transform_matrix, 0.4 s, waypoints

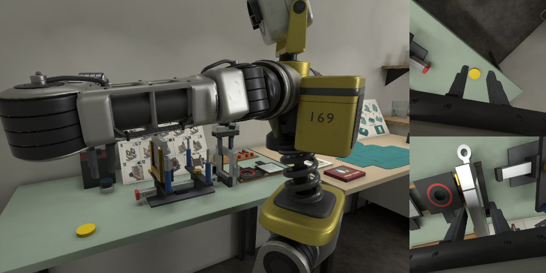R 357 -227 134, 0 0 -100, 46 89 0, 40. L 380 319 222, 0 0 -100, 0 100 0, 34. Base. Camera -161 613 450, 58 -78 -24, -80 -60 -1
right matrix: -0.888 0.460 -0.004 0.357 0.459 0.888 0.002 -0.227 0.004 -0.001 -1.000 0.134; gripper: 0.040
left matrix: -1.000 0.004 0.001 0.380 0.004 1.000 -0.002 0.319 -0.001 -0.002 -1.000 0.222; gripper: 0.034
base: 0.000 0.000 0.000

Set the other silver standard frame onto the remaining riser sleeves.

right matrix: -0.888 0.459 0.003 0.356 0.459 0.888 -0.003 -0.228 -0.004 -0.001 -1.000 0.137; gripper: 0.000
